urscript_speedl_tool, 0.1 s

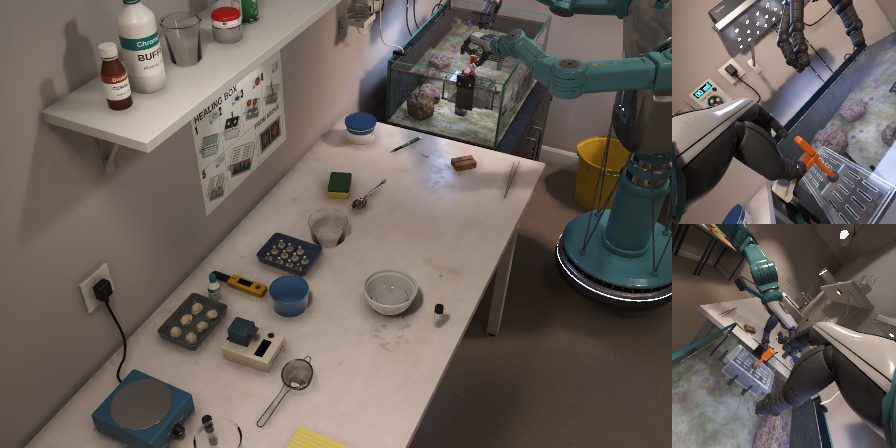R 508 1034 2337, -17 93 -31, -42 -35 -84, 88, tips 15 -5 124, 21 98 125, 4 99 125. L 429 1091 2209, -34 87 36, 59 50 -63, 30, tips 17 -14 125, 16 -76 125, 7 -44 74. Base. Camera 1288, -1 63 77, 100 2 0

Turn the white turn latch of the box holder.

speedl(in_tool([0.000, 0.000, 0.000, 0.00, 0.00, 0.00]), a=5) # right
rq_move(20) # right
set_thumb([0.000, 0.000, 0.000]) # right
set_index([0.000, 0.000, 0.000]) # right
set_middle([0.000, 0.000, 0.000]) # right
speedl(in_tool([0.000, 0.000, 0.000, 0.00, 0.00, 0.00]), a=5) # left
rq_move(214) # left
set_thumb([0.000, 0.000, 0.000]) # left
set_index([0.000, 0.000, 0.000]) # left
set_middle([0.000, 0.000, 0.000]) # left
set_base([0.000, 0.000, 0.00])
